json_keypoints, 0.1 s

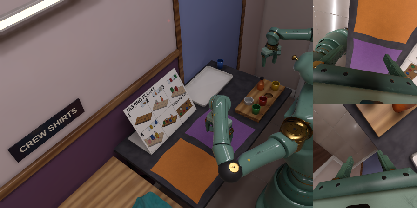R 476 -406 110, 0 1 -100, 45 89 1, 67. L 377 329 188, -1 0 -100, 100 -1 -1, 110. Base. Camera -80 1088 1276, 54 -48 -69, -74 -66 -12
{"right": {"points": [475.4, -407.0, 230.1, 456.1, -445.1, 109.8, 495.4, -367.2, 110.4]}, "left": {"points": [377.3, 328.4, 308.0, 441.6, 327.9, 187.6, 311.6, 329.5, 188.3]}, "base": [0.0, 0.0, 0.000]}

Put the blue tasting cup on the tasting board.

{"right": {"points": [511.8, -442.7, 228.6, 486.3, -479.8, 108.6, 538.4, -406.1, 108.6]}, "left": {"points": [377.6, 328.6, 307.8, 441.8, 328.0, 187.4, 311.8, 329.6, 188.2]}, "base": [0.0, 0.1, 0.000]}
